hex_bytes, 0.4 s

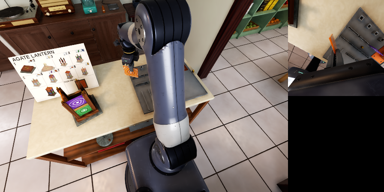R -70 533 536, 2 100 0, 30 -1 95, 4. Base. Camera 757, 0 84 55, 100 0 0

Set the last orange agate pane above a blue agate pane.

B3D4E364180C7DAA9AFF3800800800
